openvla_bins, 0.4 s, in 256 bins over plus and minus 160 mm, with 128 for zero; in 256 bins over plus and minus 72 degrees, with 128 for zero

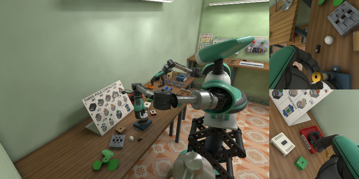R 219 -48 1362, 3 89 45, -99 -2 12, 88, tips 15 -5 125, 24 98 125, 7 98 126, -10 40 66, -21 39 59. L 29 197 1088, 15 81 57, 2 -58 81, 19, tips 15 -27 124, 23 -61 125, 6 -60 125, -10 -40 63, -21 -39 58. Base. Camera 1578, -4 -90 -44

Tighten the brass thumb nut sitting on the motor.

128 128 128 128 128 128 234 128 128 128 128 128 128 128 128 128 128 128 128 128 128 128 128 128 128 134 155 148 9 128 128 128 128 128 128 128 128 128 128 128 125 128 127 127 128 128 128
